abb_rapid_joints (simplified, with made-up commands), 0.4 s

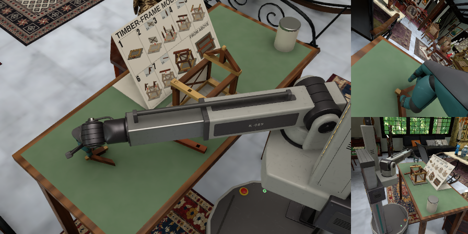R joints -34 88 202 -35 -74 68, 705 324 63, -1 -2 -100, 88 -48 0, 21, tips 15 20 122, 15 76 123, 6 36 87, -9 32 78, -18 32 70. Torso joints 697. Base. Camera 93 881 1188, 27 -57 -78, -90 -43 0
MoveAbsJ [-34.3,87.6,202.1,-34.9,-74.1,68.2], v10, fine, tool0;
g_MoveTo 21.2;
Set_thumb [15.1,19.7,121.8];
Set_index [14.7,75.6,123.2];
Set_middle [6.2,36.4,86.7];
Set_ring [-8.6,31.5,78.3];
Set_little [-18.3,32.1,70.4];
Set_torso [697.1];
Set_base [0.0,0.0,0.0];

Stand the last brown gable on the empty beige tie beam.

MoveAbsJ [-34.4,85.0,201.1,-35.3,-71.4,70.8], v80, fine, tool0;
g_MoveTo 10.4;
Set_thumb [15.1,24.7,121.8];
Set_index [15.4,65.1,122.8];
Set_middle [6.7,36.1,86.6];
Set_ring [-8.6,31.4,77.8];
Set_little [-18.0,32.3,71.0];
Set_base [0.0,-0.1,0.0];
